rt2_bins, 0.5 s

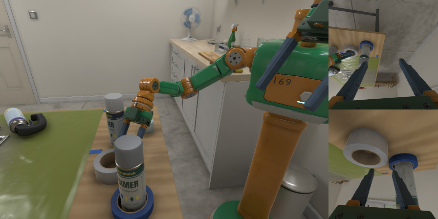R 465 -353 830, 69 14 -71, -19 98 1, 45. L 397 -7 1089, 46 -29 -84, 52 85 0, 80. Camera 749 9 1199, -72 -54 -45, -60 80 1

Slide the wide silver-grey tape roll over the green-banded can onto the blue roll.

0 130 127 125 128 128 128 112 128 128 128 128 128 128 1
